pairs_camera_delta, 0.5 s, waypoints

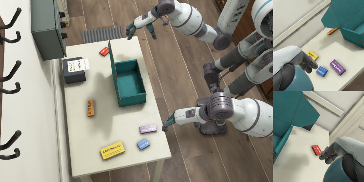R 30 -305 1598, -1 53 85, -100 -2 0, 119, tips 21 -14 152, 30 130 154, 6 130 155. L 202 157 1274, -1 53 85, 100 -1 2, 119, tips 21 13 152, 30 -130 154, 6 -130 154. Base. Camera 1331, 1 -53 -85

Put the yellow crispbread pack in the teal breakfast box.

R: position x=-1 y=-44 z=+27 rotation rx=-0.1 ry=+0.6 rz=+1.2 | L: position x=+0 y=+0 z=+0 | base forward=-2 left=+35 turn_left=+1.2
